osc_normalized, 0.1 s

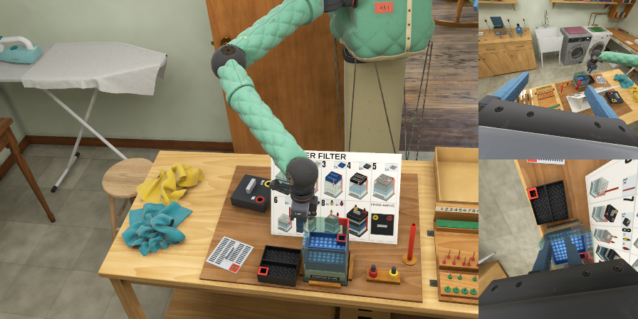R 918 -465 219, -2 -8 -100, -96 27 0, 26. L 665 133 705, 75 -51 -43, -61 -78 -14, 110. Base. Camera 1973 -524 1394, -76 -6 -64, 3 99 -14

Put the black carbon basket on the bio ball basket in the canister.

[-0.012, -0.102, -0.129, -0.006, -0.003, -0.012, 0.52, -0.001, -0.004, 0.001, 0.000, 0.000, 0.000, -1.00, 0.000, 0.000, 0.000]
